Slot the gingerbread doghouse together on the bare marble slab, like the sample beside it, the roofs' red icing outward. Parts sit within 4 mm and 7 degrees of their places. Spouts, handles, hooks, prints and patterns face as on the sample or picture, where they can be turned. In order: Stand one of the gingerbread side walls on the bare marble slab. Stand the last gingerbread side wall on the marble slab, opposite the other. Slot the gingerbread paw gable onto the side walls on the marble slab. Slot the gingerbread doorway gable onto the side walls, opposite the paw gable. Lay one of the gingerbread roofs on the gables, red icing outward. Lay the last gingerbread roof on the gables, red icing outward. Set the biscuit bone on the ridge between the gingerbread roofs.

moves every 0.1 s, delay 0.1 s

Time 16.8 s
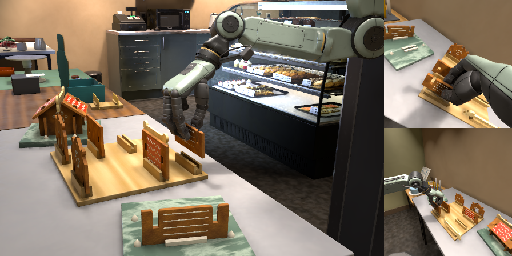C516 R497562470504600493412500453003t519544648i530566650m508566650r486551568e604510499

R498469476500486499500
R497477470500482500500
R497486468500481500500
R497492468499481499500
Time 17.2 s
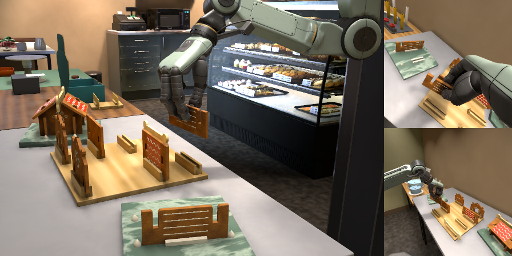C516 R496548460505600494423500436003t519544648i530566650m508566650r486551567e596510499

R497496468499481499500
R498499468499480499500
R498501468499480500500
R497504467499481500500
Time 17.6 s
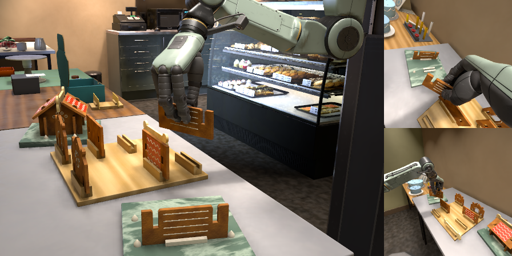C516 R495546446507600496445501417003t519544648i530566650m508566650r486551567e584510496

R497506468500481500500
R497507468500481500500
R497508468499481499500
R498511468499482500500
